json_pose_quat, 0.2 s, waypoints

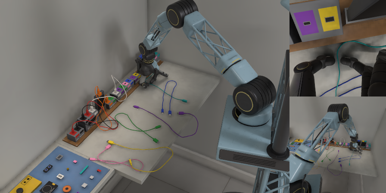R 660 -508 824, 1 -10 -99, -47 -88 8, 13, tips 0 -19 157, 30 122 159, 0 17 160, -30 123 159. Base. Camera 116 1435 2290, 22 -76 -61, -96 -27 -2
{"arm": {"position": [0.660, -0.508, 0.824], "rotation": [0.048, 0.969, -0.240, 0.017], "gripper": 0.013, "thumb": [0.000, -0.019, 0.157], "index": [0.030, 0.122, 0.159], "middle": [0.000, 0.017, 0.160], "ring": [-0.030, 0.123, 0.159]}, "base": [0.000, 0.000, 0.000]}

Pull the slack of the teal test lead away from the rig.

{"arm": {"position": [0.660, -0.508, 0.822], "rotation": [0.049, 0.969, -0.240, 0.016], "gripper": 0.006, "thumb": [0.000, -0.015, 0.158], "index": [0.030, 0.124, 0.157], "middle": [0.000, 0.012, 0.160], "ring": [-0.030, 0.125, 0.157]}}
